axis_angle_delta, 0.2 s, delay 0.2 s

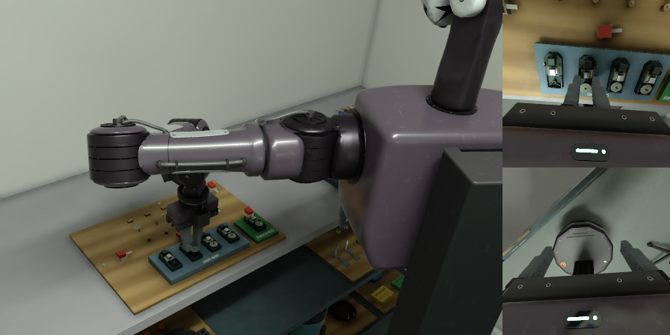R 369 -58 41, 0 0 -100, 0 -100 0, 110. L 292 393 57, 0 0 -100, 52 -85 0, 18. Base. Camera -682 472 888, 83 -17 -53, -15 -99 8

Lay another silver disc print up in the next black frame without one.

right position: 0.0 0.0 0.0; rotation: -0.05 1.00 0.03 0.1
left position: 0.0 0.0 -0.3; rotation: -0.12 0.06 0.99 0.2; gripper: 1.6
base: 0.0 0.0 0.0
